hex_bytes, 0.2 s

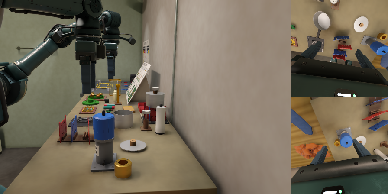R -154 95 605, 0 100 -1, -9 1 100, 82. L -134 88 878, 0 100 0, 10 0 -100, 110. Base. Camera 1181, 0 20 98, 100 -2 0

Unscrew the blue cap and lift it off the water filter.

78C86D8AD801815CEF412800800800800800800000800800800
